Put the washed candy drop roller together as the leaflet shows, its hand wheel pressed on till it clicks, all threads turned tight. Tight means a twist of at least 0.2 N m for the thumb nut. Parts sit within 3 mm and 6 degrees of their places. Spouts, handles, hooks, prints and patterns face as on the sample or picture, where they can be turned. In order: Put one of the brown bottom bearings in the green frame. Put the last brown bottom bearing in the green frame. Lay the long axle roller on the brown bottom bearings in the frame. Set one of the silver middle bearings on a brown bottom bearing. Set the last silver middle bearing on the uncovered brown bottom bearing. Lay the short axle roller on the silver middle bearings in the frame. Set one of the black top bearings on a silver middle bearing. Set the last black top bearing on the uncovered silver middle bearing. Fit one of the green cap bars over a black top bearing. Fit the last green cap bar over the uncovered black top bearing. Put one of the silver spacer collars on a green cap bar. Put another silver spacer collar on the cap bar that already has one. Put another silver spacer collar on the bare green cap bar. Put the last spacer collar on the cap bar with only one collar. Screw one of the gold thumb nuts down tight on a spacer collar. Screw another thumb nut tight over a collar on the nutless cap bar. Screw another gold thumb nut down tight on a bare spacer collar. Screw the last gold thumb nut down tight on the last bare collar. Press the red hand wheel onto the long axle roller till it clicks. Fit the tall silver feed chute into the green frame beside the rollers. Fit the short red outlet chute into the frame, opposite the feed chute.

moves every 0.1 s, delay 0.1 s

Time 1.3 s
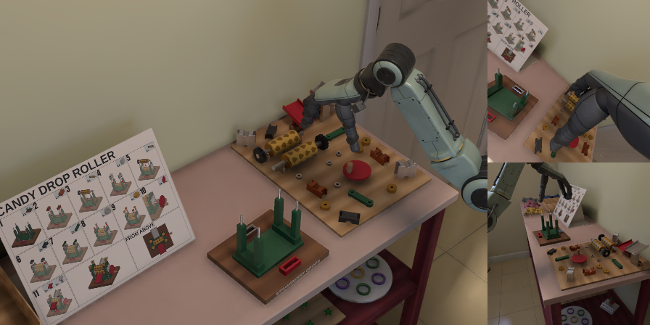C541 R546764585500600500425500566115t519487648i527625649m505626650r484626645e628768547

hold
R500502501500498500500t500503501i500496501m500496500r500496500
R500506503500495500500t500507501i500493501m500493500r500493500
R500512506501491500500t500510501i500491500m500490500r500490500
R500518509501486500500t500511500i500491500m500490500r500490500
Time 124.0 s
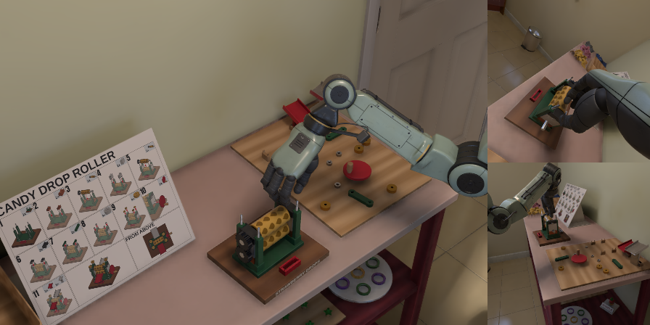C541 R524792565489599509431499428028t520532649i528579650m505580650r484580645e623769560

hold
Rt499499501i499503501m500499499
Rt499490502i498514503m500490493r500494497
Rt500474502i496529502m501475472r501478482
Rt501465500i494534499m502475454r503467457
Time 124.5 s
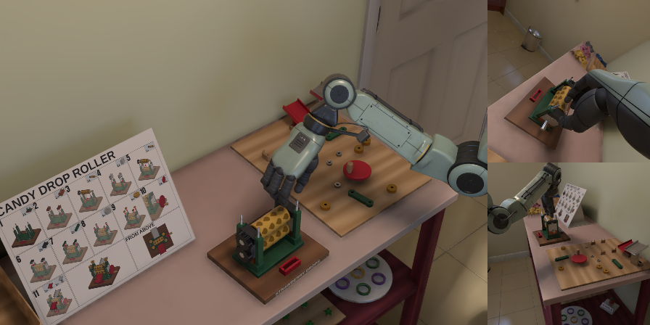C541 R524792565489599509431499428040t519521651i525595653m506566639r484571639e623769560

Rt501467497i494530496m502486453r503477446
Rt500479496m501498471r501493461
Rm501500488r500502480
Ri500502499m500500496r500501491
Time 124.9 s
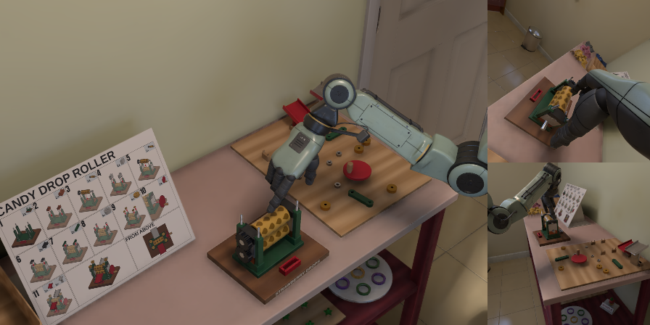C541 R524792565489599509430499428081t520488648i520624649m508552592r486549585e623769560

hold
Rt500502501i500499501
R502496502t500509501i500498500
R504491504t500512501i499494500
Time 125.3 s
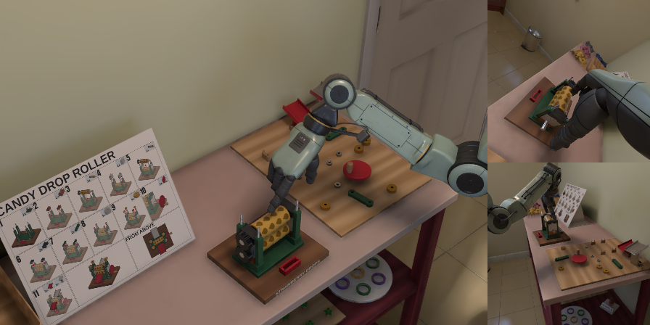C541 R525792565489599509430499428077t519490648i520621650m508552590r487549580e623769560

R511490510499500499500t500513500i499492500
R521492517499499498500t500511500i500490500
R527498522498499498500t500511500i500490500
R528504524498500498500t500509498i500490500
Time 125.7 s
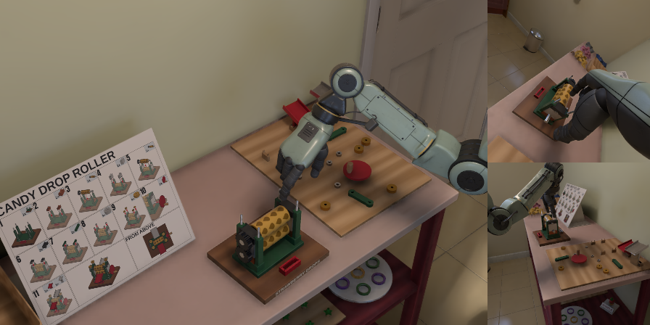C541 R533789572491599507431499428055t519506649i519609650m508552590r487549580e626770563

R527511523499499498500t500510491i500490495
R526516521499499498500t502511483i501490489
R525520520499500497500t502509483i502490485
R523521519499500497500t501506489i502491486
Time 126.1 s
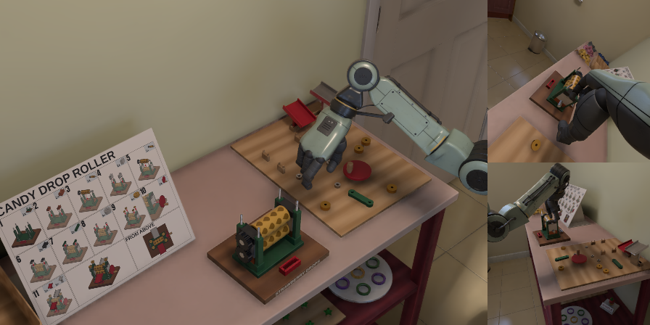C541 R545795582493600505432499427033t521521633i521594639m508552590r487549580e634773565

R522522519499499498500t501506496i502491492
R522523518499499498500t501506499i502491497
R523524518499500498500t501507499i501494499
R522522519499500498500t500505500i500498499
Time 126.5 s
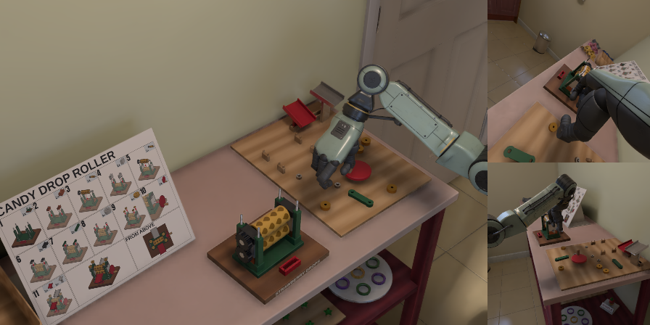C541 R555806590496600503432500427020t522528629i523583631m508552590r487549580e640774565

R523522519499499498500t500501499i501494498m500500498r500500499
R523521519499499498500t500498500i500498500m500500499r500500501
R523521519499500498500t500501500r500500501
R523521519499500498500t500502500i500499500r500500501
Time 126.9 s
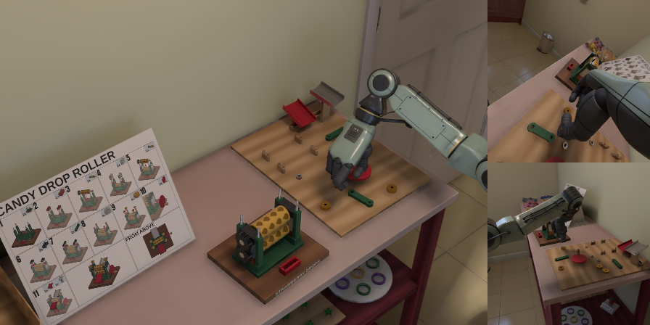C541 R565815598498600501433499426017t522529629i523580630m508552589r487548580e644775567

R520522516t500509497i501492497m500500498r500500497
R514523511500500499500t500502500i500500501m500500501r500500499
R508521506
R503517503i499505502
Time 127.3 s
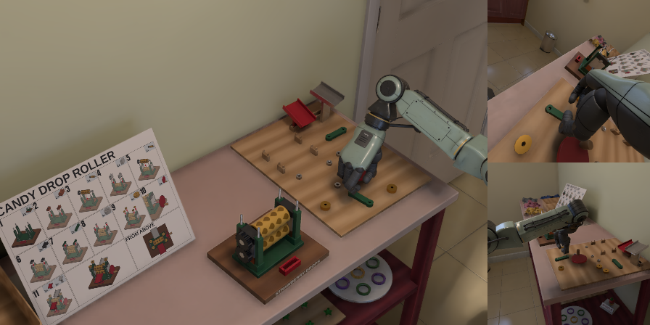C541 R572825604500600499433499426012t522534628i523578630m508552589r487548579e647776567

R500511501r500500501
R500505500
hold
hold
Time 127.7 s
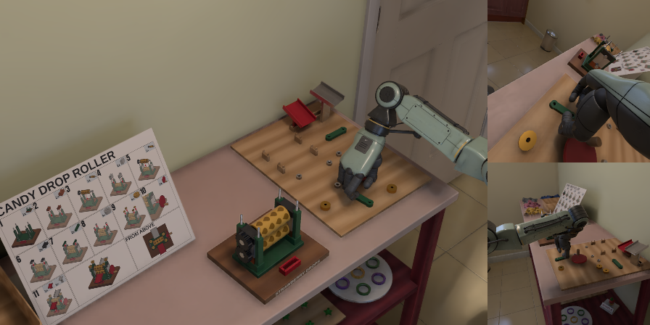C541 R572828604500600500433500426014t522533629i523580631m508552590r487548580e647776567

hold
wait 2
R500504499500499499500
R500508499
R499511499
